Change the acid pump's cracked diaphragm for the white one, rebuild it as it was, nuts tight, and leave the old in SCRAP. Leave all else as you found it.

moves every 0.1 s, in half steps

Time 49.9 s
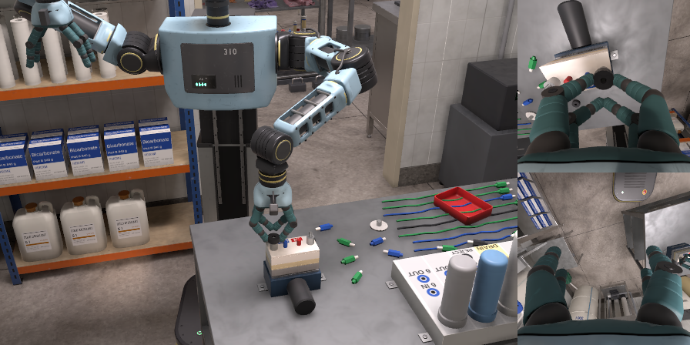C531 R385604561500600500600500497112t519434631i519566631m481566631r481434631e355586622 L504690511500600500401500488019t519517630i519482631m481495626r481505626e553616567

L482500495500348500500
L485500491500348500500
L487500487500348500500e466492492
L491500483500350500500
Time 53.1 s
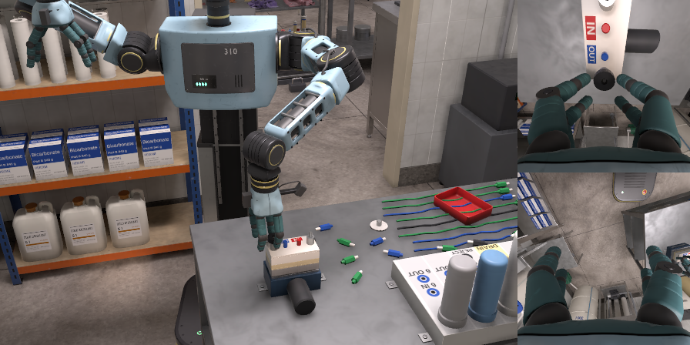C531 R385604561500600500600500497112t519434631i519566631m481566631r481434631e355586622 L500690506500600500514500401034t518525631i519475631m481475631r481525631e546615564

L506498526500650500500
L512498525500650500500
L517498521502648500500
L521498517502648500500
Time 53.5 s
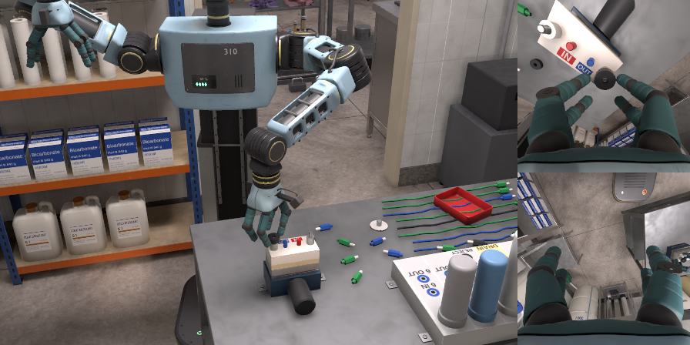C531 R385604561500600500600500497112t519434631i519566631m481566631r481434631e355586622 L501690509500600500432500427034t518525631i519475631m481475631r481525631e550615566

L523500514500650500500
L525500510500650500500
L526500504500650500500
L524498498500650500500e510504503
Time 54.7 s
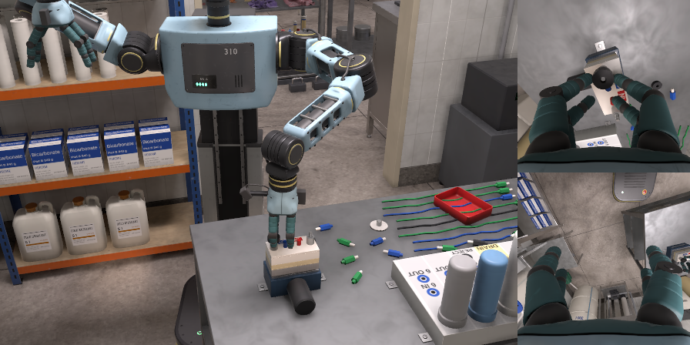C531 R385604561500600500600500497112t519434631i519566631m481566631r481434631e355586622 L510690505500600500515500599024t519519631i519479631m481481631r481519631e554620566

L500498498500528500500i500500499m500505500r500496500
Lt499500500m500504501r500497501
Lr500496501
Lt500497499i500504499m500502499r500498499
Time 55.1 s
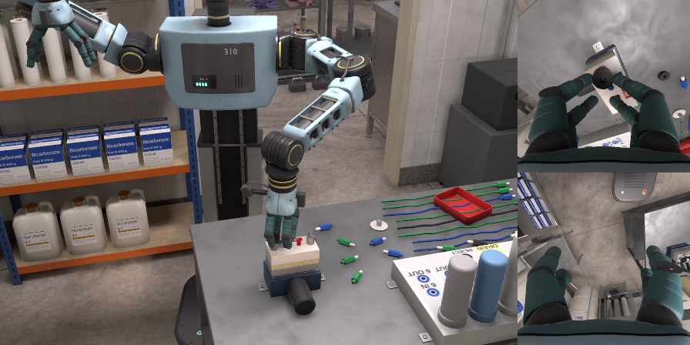C531 R385604561500600500600500497112t519434631i519566631m481566631r481434631e355586622 L510690505500600500527500596025t518520631i519478631m481484631r481516631e554621566

Lt501491497i500513496m500510495r500490495
L502500504500492500500t501486495i500521493m500518492r500483492
L501500510500452500500t500485494i500523491m500519491r500482491
L501498518498404500500r500487494e508484505
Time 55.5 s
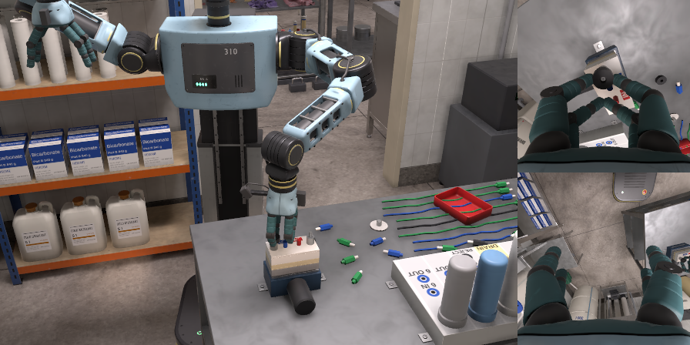C531 R385604561500600500600500497112t519434631i519566631m481566631r481434631e355586622 L510690506500600500512500599020t518517630i519481630m481495627r481506627e554621566

L498498524498368500500t500485495
L496498526500354500500i500522491m500510495
L490498523500350500500
L487498521500348500500
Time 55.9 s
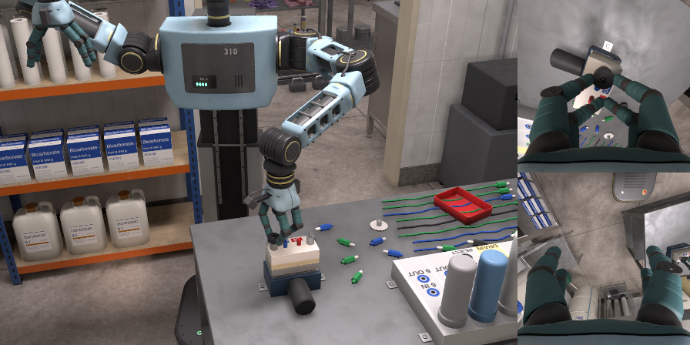C531 R385604561500600500600500497112t519434631i519566631m481566631r481434631e355586622 L508690509500600500434500575020t518517631i519481630m481495627r481506627e556618567

L483498517500348500500
L481498513500348500500
L479498507500348500500e480488495
L480500503500348500500e478488494
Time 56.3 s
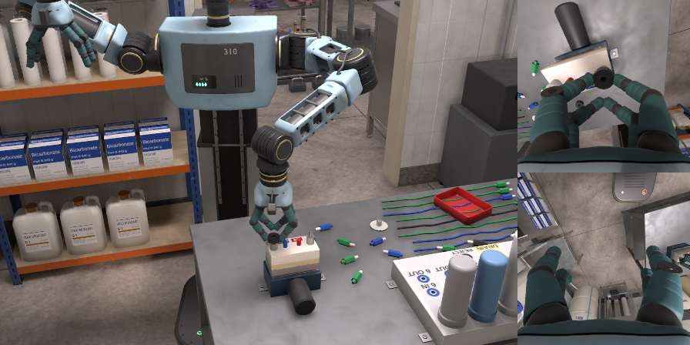C531 R385604561500600500600500497112t519434631i519566631m481566631r481434631e355586622 L504690511500600500400500496020t518517631i519481630m481495627r481506627e554616567

L480500497498348500500e474492492
L483498491498348500500e472494492
L485498487500348500500e468494492
L489498483500348500500
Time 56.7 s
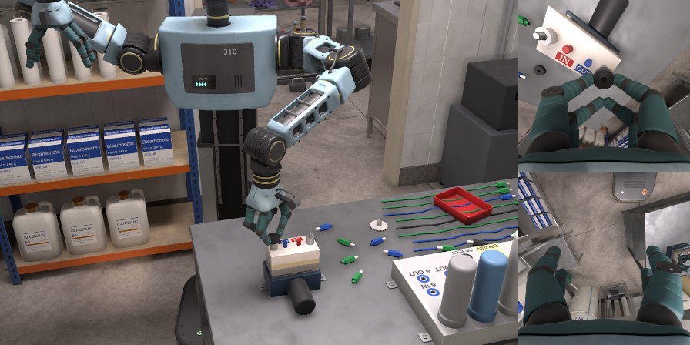C531 R385604561500600500600500497112t519434631i519566631m481566631r481434631e355586622 L501690509500600500441500420020t518518631i519481630m481495627r481506627e550615565

L495500482500348500500
L499498480498348500500
L505498480498348500500
L509498481500350500500
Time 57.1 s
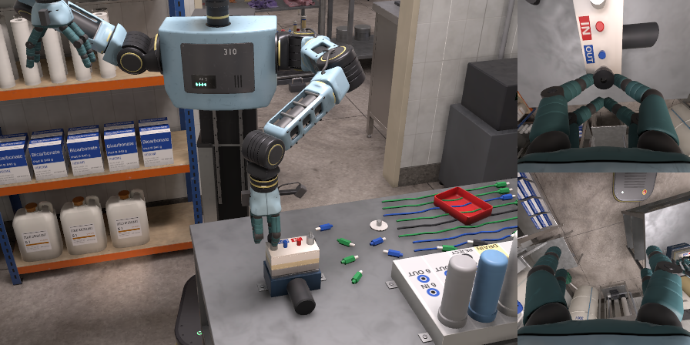C531 R385604561500600500600500497112t519434631i519566631m481566631r481434631e355586622 L500690505500600500525500403020t518518631i519481630m481495627r481506627e545614564

L515498483500348500500
L519498487500348500500
L523498490500348500500e488492499
L526498496500348500500e492488499
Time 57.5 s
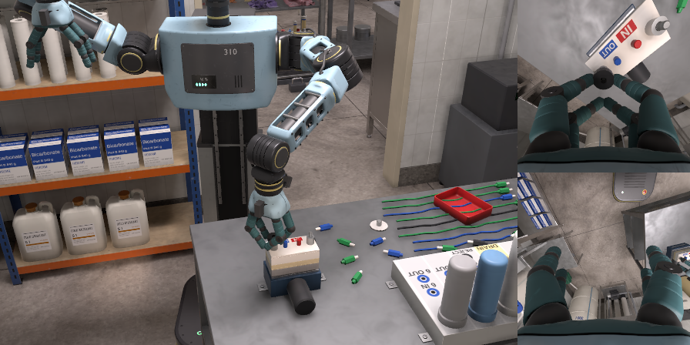C531 R385604561500600500600500497112t519434631i519566631m481566631r481434631e355586622 L503690502500600500591500459020t518517631i519481631m481495627r481506627e543614564

L528498500500348500500
L526498506500354500500t500488496i501517494m500508497r500492497
L522498508500386500500t500496499i500506498m500503499r500497499
L515500509500422500500t500501500i500499500m500499500r500501500
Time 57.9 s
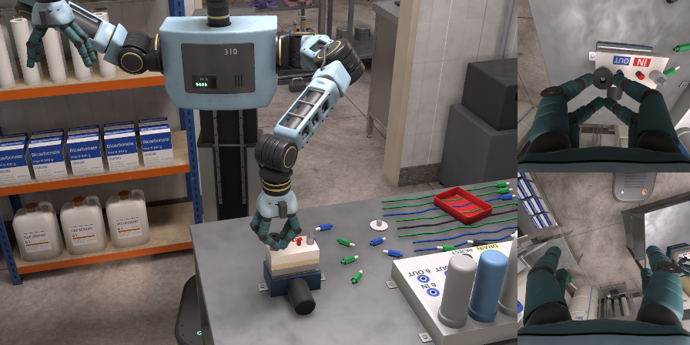C531 R385604561500600500600500497112t519434631i519566631m481566631r481434631e355586622 L507690502500600500594500535021t518517631i519480631m481494628r481507627e544611565

L508500507500458500500t500504500i500497500m500497500r500503500
Lt500506500i500496500m500495500r500505500
Lt500508500i500494500m500487502r500512502
Lt501504500m500486503r500513503
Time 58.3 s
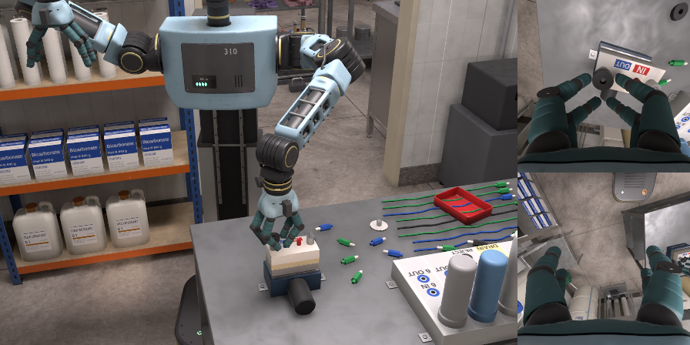C531 R385604561500600500600500497112t519434631i519566631m481566631r481434631e355586622 L507690502500600500588500547033t518525631i519475631m481486629r481514628e544610565

Li500499500m500488503r500512503
Lm500492502r500508502
L498498502500526500500m500495501r500505501
L490498499500574500500
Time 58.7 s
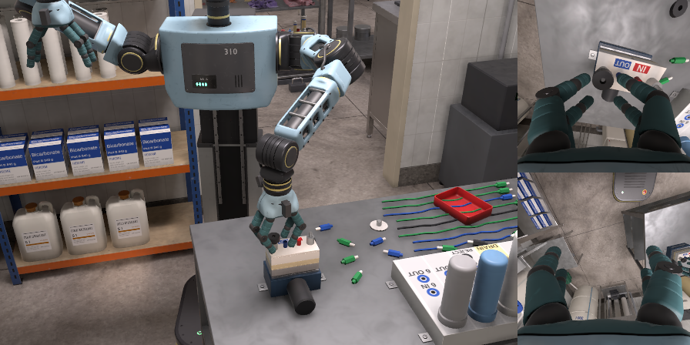C531 R385604561500600500600500497112t519434631i519566631m481566631r481434631e355586622 L507690502500600500592500539034t519525631i519474631m481476631r481524631e544611565

L484498499500616500500
L478500502500640500500
L479500507500646500500
L479498513500650500500
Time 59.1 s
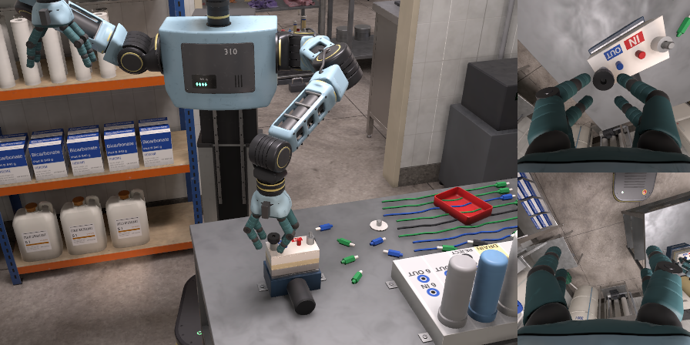C531 R385604561500600500600500497112t519434631i519566631m481566631r481434631e355586622 L503690502500600500592500461034t519525631i519475631m481476631r481524631e543613564

L483498517500650500500
L487498521500650500500e506504500
L490500523500650500500e512504503
L494500526500650500500e514502503
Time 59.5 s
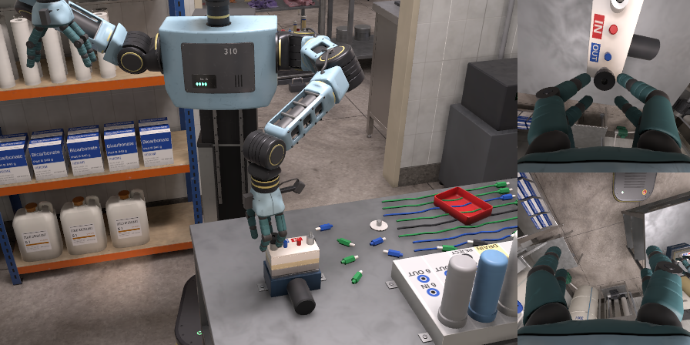C531 R385604561500600500600500497112t519434631i519566631m481566631r481434631e355586622 L500690505501600500528500404034t519525631i519475631m481476631r481524631e545614564

L500500526500650500500e518504503
L506498524500650500500e524504506
L510498525502648500500e524506506
L514498523502648500500e524506506
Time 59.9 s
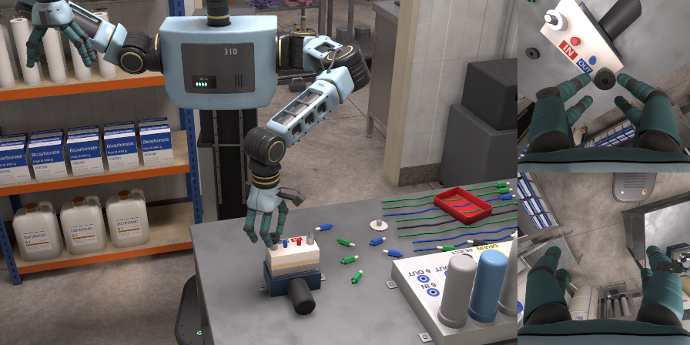C531 R385604561500600500600500497112t519434631i519566631m481566631r481434631e355586622 L501690509501600500444500417034t519525631i519475631m481475631r481524631e549614565

L519500519502650500500e526508508
L523500514500650500500e526508508
L525500510500650500500e526512508
L526498504500650500500e520512505
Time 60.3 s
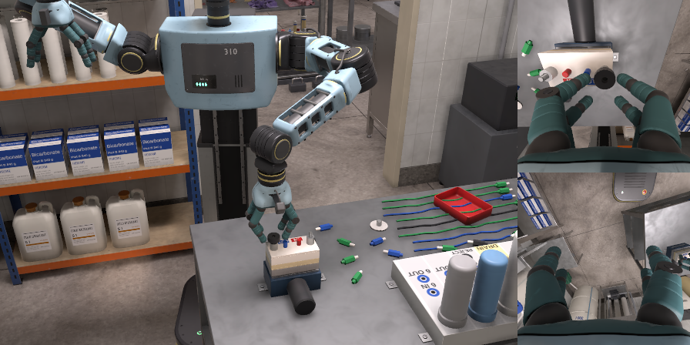C531 R385604561500600500600500497112t519434631i519566631m481566631r481434631e355586622 L504690511500600500400500491034t519525631i519475631m481475631r481524631e553616567

L526498500500650500500e516508505
L523498494502650500500
L521500489500650500500
L519500485500650500500
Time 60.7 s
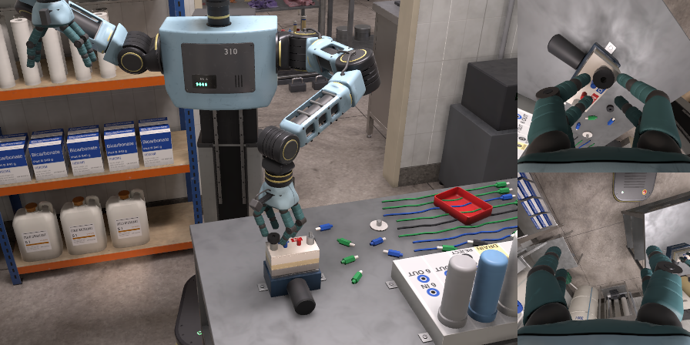C531 R385604561500600500600500497112t519434631i519566631m481566631r481434631e355586622 L508690510500600500430500571034t519525631i519475631m481475631r481524631e556617567

L515500483500650500500
L509498481500650500500
L503500482500630500500t500489500i500511500m500510500r500490500
L501498486500596500500t500497499i500506499m500505499r500495499
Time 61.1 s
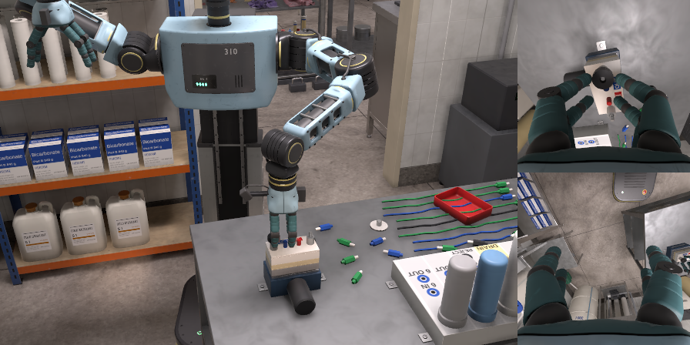C531 R385604561500600500600500497112t519434631i519566631m481566631r481434631e355586622 L510690506500600500505500600026t519520631i519478631m481479631r481521631e555620567

L501500492500558500500t500497500i500504500m500504500r500497500
L500498498500528500500i500500499m500505500r500496500
Lt500501501
hold
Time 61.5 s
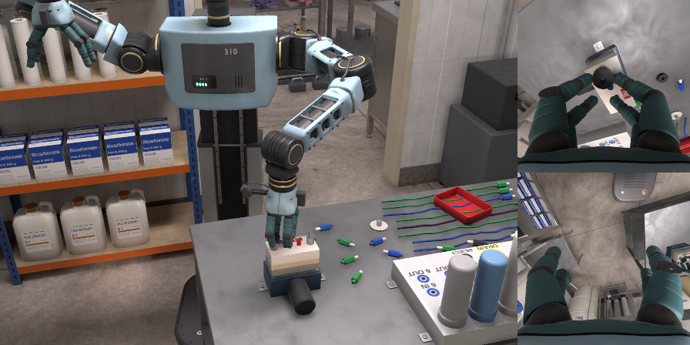C531 R385604561500600500600500497112t519434631i519566631m481566631r481434631e355586622 L510690505500600500523500597027t519521631i519478631m481484631r481516631e554621566

Lt500498499i500504499m500502499
Lt500491497i500513496m500510496r500490496
Lt500486495i500521493m500518492r500483493
Lt500486495i500523491m500519491r500481491
L501498508500470500500t500485495i500524491e498492500
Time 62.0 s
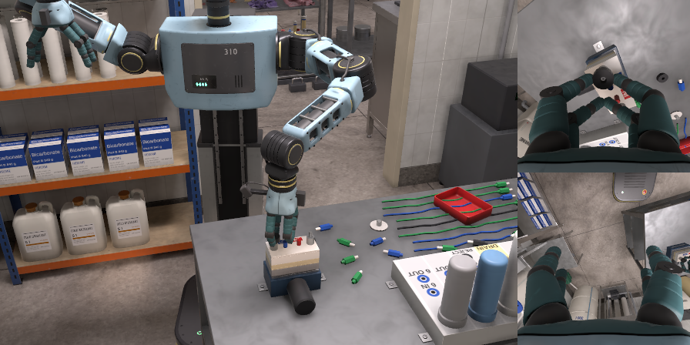C531 R385604561500600500600500497112t519434631i519566631m481566631r481434631e355586622 L510690505500600500523500597022t519518630i519480631m481495627r481506627e554621566

L503498516500422500500
L500498522500380500500
L496498526500358500500
L492498526500352500500
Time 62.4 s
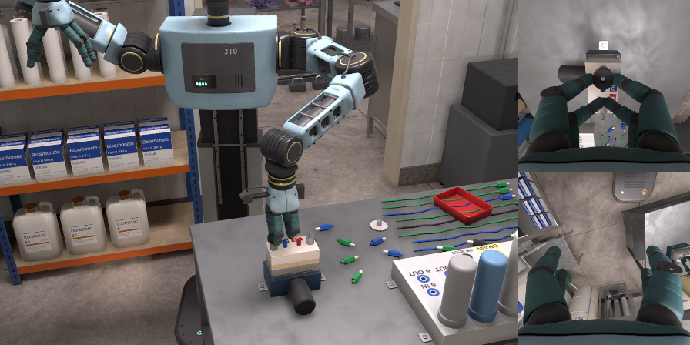C531 R385604561500600500600500497112t519434631i519566631m481566631r481434631e355586622 L509690508500600500466500594021t519518630i519480631m481495627r481506627e555619567

L489498521500350500500e500486502
L485500519500348500500
L481498515500348500500
L479500509500348500500
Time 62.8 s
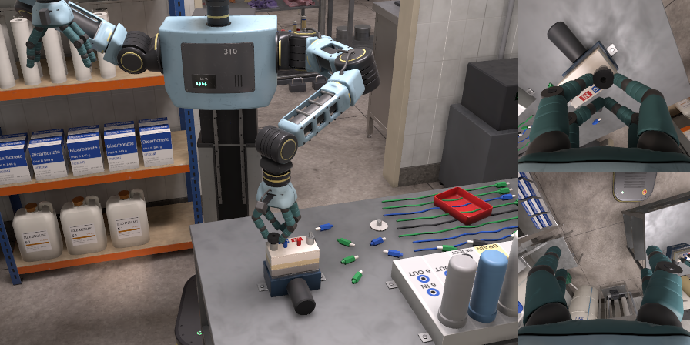C531 R385604561500600500600500497112t519434631i519566631m481566631r481434631e355586622 L506690511500600500406500533021t519518631i519481631m481495627r481506627e555616567

L478500502500348500500
L480500499498348500500
L480500493498348500500e470490492
L485500489500348500500
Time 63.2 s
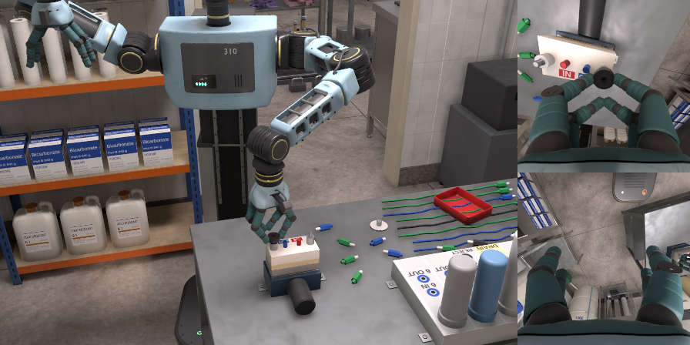C531 R385604561500600500600500497112t519434631i519566631m481566631r481434631e355586622 L502690510500600500415500448021t519518631i519481631m481495627r481506627e552615566

L489498485500348500500
L493500481500348500500
L497500480500348500500
L503500480500348500500
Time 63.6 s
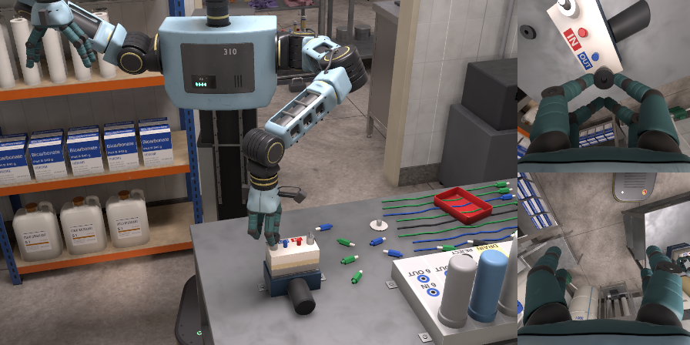C531 R385604561500600500600500497112t519434631i519566631m481566631r481434631e355586622 L500690507500600500487500401021t519518631i519481631m481495627r481506627e547615565

L509498481498348500500
L513500483498348500500e480494497
L517500485500348500500e482492499
L523498488500348500500
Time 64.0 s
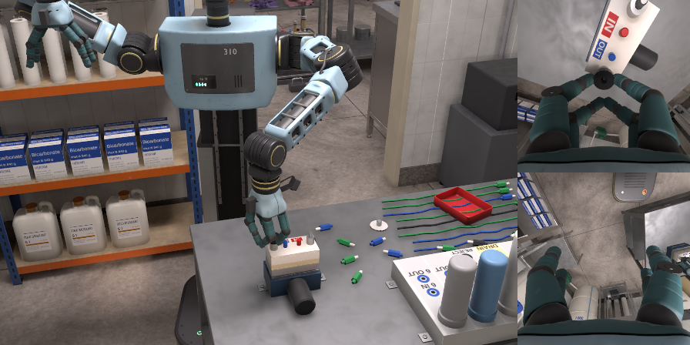C531 R385604561500600500600500497112t519434631i519566631m481566631r481434631e355586622 L501690503500600500569500428021t519518631i519481631m481495627r481506627e544614564

L524498494500350500500
L526500498500350500500
L528498504498350500500i500521491m500510495r500489495
L524498508498370500500t500493498i500510497m500505498r500495498
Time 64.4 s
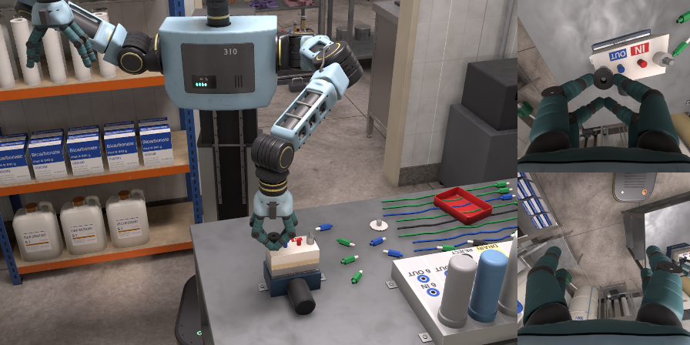C531 R385604561500600500600500497112t519434631i519566631m481566631r481434631e355586622 L505690501500600500600500508021t519518631i519481631m481495627r481506627e544612564

L517500509500406500500t500501500i500499500m500499500r500501500
L512500507500444500500t500503500i500498500m500498500r500502500
Lt500505500i500497500m500496500r500504500
Lt500507500i500495500m500488502r500511502
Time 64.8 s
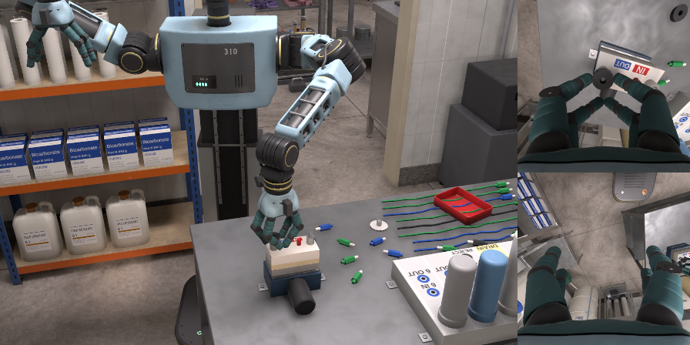C531 R385604561500600500600500497112t519434631i519566631m481566631r481434631e355586622 L507690502500600500587500549027t519521631i519478631m481493627r481509628e545610565

Lt500505500i500494499m500486502r500513502
Lt500502500i500497500m500487503r500512503
Li500501500m500491502r500509502
L500498502500512500500i500502500
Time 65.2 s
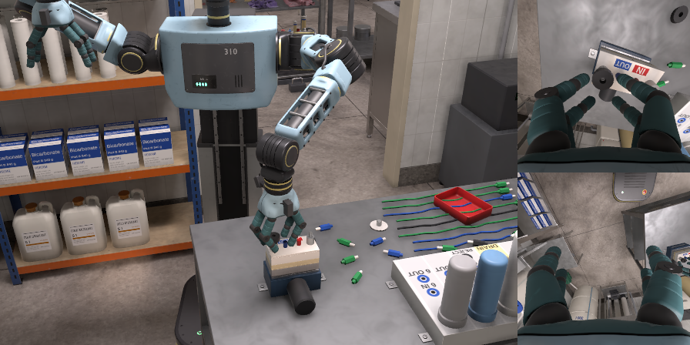C531 R385604561500600500600500497112t519434631i519566631m481566631r481434631e355586622 L507690502501600500587500550036t519525631i519474631m481479630r481521630e545610565

L492498499500554500500m500496501
L486498499500600500500
L480500501500632500500r500501500
L480500505500644500500
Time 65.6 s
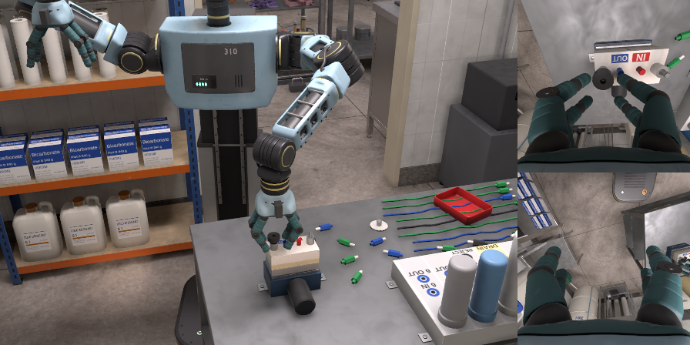C531 R385604561500600500600500497112t519434631i519566631m481566631r481434631e355586622 L505690502501600500600499506034t519525631i519475631m481475631r481524631e544612564

L479500509500648500500
L481498515500650500500
L483500519502650500500e498504500
L489498521500650500500
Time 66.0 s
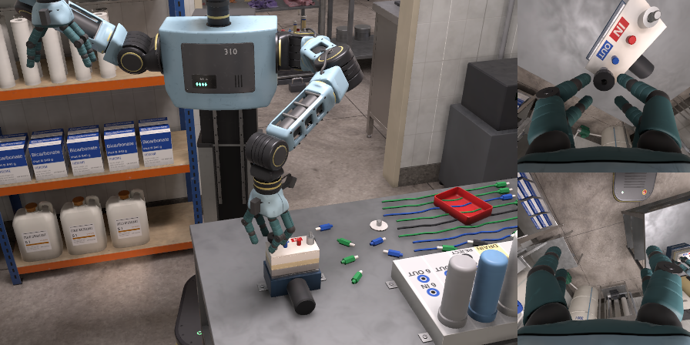C531 R385604561500600500600500497112t519434631i519566631m481566631r481434631e355586622 L502690503500600500568500427034t519525631i519475631m481475631r481525631e544614564

L490498523500650500500
L496498526500650500500
L502500526500650500500
L508500525502650500500
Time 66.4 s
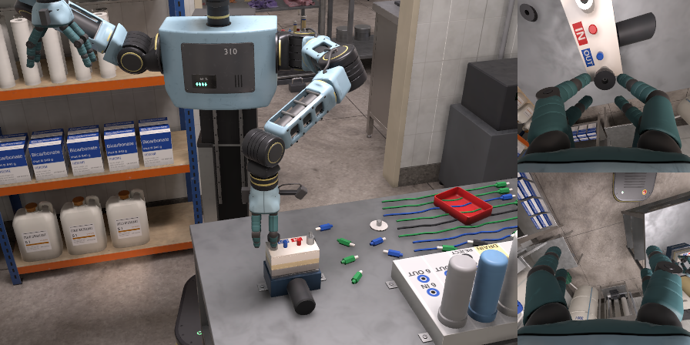C531 R385604561500600500600500497112t519434631i519566631m481566631r481434631e355586622 L500690507500600500486500401034t519525631i519475631m481475631r481525631e547614565

L512500525502650500500
L519498521500650500500
L521498517500648500500e526504508
L523498512500648500500e522502508
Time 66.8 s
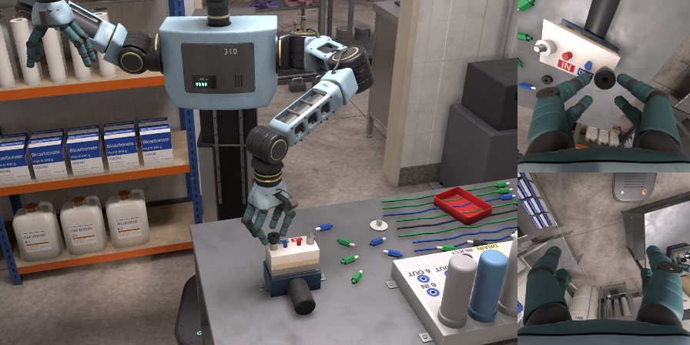C531 R385604561500600500600500497112t519434631i519566631m481566631r481434631e355586622 L502690510500600500415500448034t519525631i519475631m481475631r481525631e552615566

L526500508500650500500
L526500502500650500500
L524500498502650500500
L523498492500650500500
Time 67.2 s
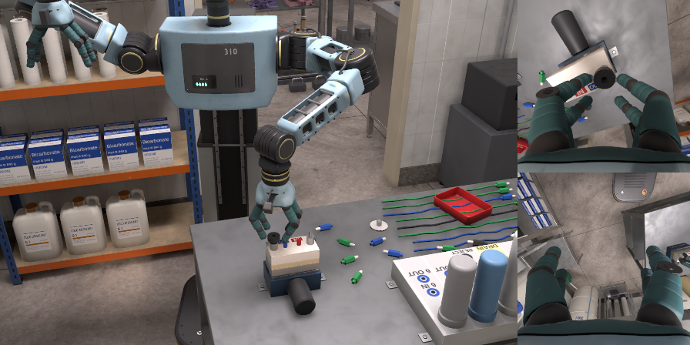C531 R385604561500600500600500497112t519434631i519566631m481566631r481434631e355586622 L506690511500600500406500533034t519525631i519475631m481475631r481525631e555617567

L521500487500650500500
L517498483500650500500
L511498481500650500500e488506495
L507500480500642500500t500493500i500507500m500507500r500493500
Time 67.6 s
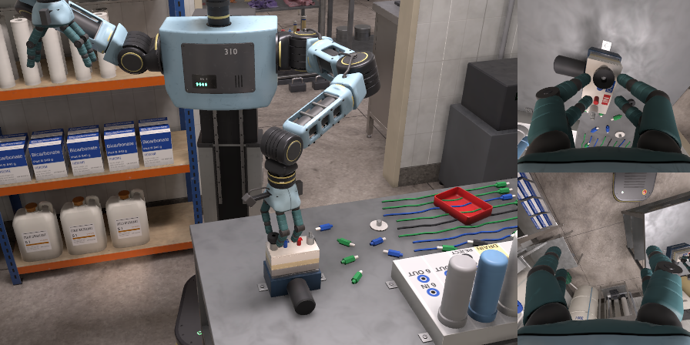C531 R385604561500600500600500497112t519434631i519566631m481566631r481434631e355586622 L509690508500600500465500594034t519525631i519475631m481475631r481525631e556619567

L503500486500610500500t500499500i500503500m500503500r500498500
L501500492500574500500t500494498i500510497m500511497r500490497
L500498496500540500500t500496500i500505500m500505500r500496500
Li500499500
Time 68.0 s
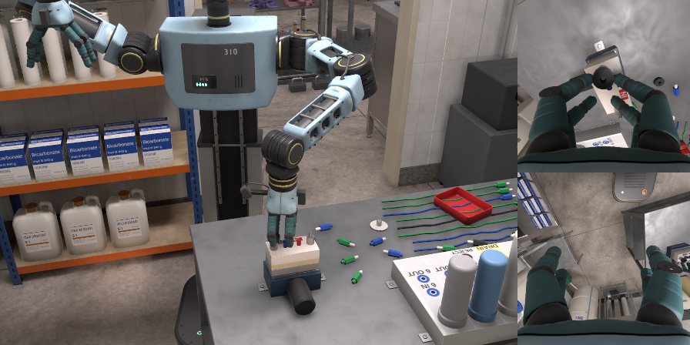C531 R385604561500600500600500497112t519434631i519566631m481566631r481434631e355586622 L510690505500600500517500599024t519520630i519479631m481483630r481517630e554620566

Lt500503501m500502501r500498501
Li500499500m500503501r500497501
Lt500496499i500509498m500506498r500495499
Lt500488497i500518495m500513495r500487495
